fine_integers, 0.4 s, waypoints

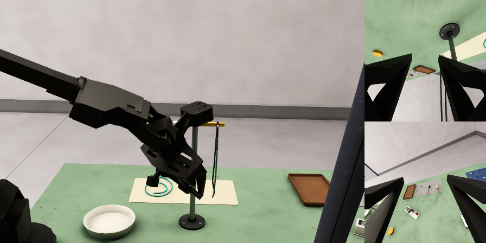R 255 -495 327, 91 36 -21, 27 -89 -37, 66. L 211 190 137, 41 -40 -82, 71 71 1, 40. Camera -438 110 487, 94 15 -31, 16 -99 2
25519,-49529,32750,-21301,133,-16003,6600,21121,19008,13699,9784,23569,-3012,4025

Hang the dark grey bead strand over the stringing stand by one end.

25530,-49529,32725,-21299,134,-16003,6600,19158,21402,16375,9869,23618,-2984,4025
